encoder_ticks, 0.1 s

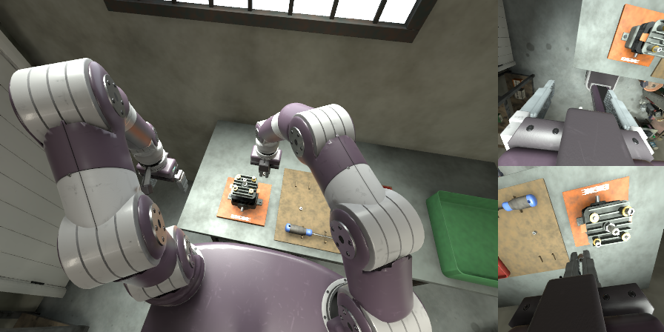R joints -31 42 28 73 0 38 -148, 455 52 1006, 0 0 -100, 1 100 0, 10. L joints 31 -1 43 112 0 27 -31, 300 333 1084, -1 0 -100, 0 -100 0, 94. Torso joints 859. Base. Camera 11 16 1722, 54 11 -84, 21 -98 0
1690,2525,2364,2873,2043,2476,367,10,2400,2036,2540,3319,2046,2350,1700,94,859,0,0,2048

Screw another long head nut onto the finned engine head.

1632,2559,2322,2816,2048,2539,291,0,2400,2036,2539,3318,2047,2351,1699,94,859,0,0,2048
